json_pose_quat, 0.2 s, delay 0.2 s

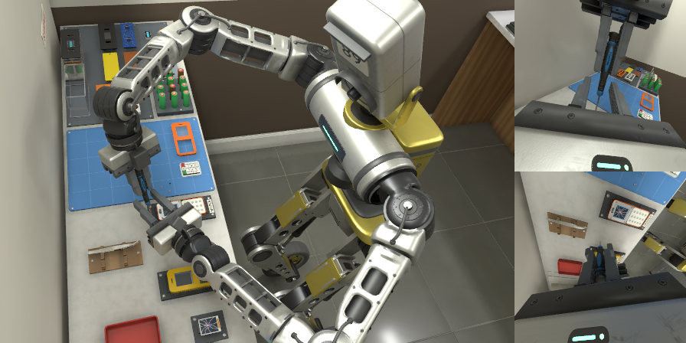R 508 -63 178, -12 26 -96, -91 -42 0, 16. L 504 -46 146, 43 -90 -4, -90 -43 0, 34. Base. Camera 572 534 1006, -30 -54 -78, -93 34 12
{"right": {"position": [0.508, -0.063, 0.178], "rotation": [0.077, -0.835, 0.531, 0.122], "gripper": 0.016}, "left": {"position": [0.504, -0.046, 0.146], "rotation": [0.371, 0.609, -0.386, 0.586], "gripper": 0.034}, "base": [0.000, 0.000, 0.000]}

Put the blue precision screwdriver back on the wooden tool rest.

{"right": {"position": [0.509, -0.063, 0.179], "rotation": [0.076, -0.835, 0.531, 0.121], "gripper": 0.000}, "left": {"gripper": 0.000}}
